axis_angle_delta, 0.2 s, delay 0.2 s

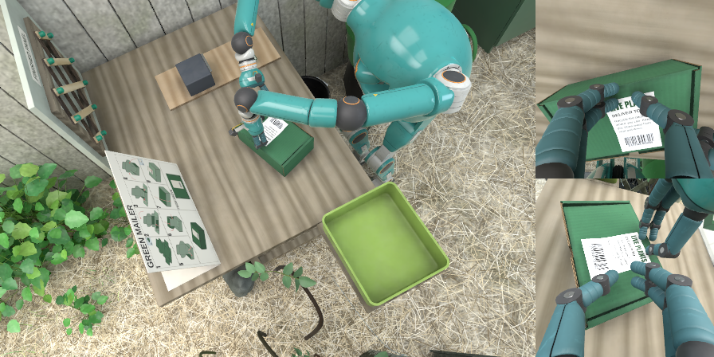R 521 -134 122, 24 71 -66, 96 -8 26, 15, tips 0 -17 145, 12 15 147, -12 16 147. L 585 -57 101, 1 1 -100, -7 -100 -1, 16, tips 0 18 146, 12 -15 146, -12 -15 147. Base. Camera 789 568 1254, -12 -38 -92, -84 53 -11

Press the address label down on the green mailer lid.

right position: 2.2 0.1 -1.8; rotation: 0.71 0.54 0.45 5.1; gripper: 1.5; thumb: 0.0 0.1 0.0; index: 0.0 0.0 0.0; middle: 0.0 0.0 0.0
left position: 0.2 0.3 -1.0; rotation: 0.99 0.10 0.10 1.1; gripper: 1.7; thumb: 0.0 0.1 0.1; index: 0.0 0.0 0.1; middle: 0.0 0.0 0.0
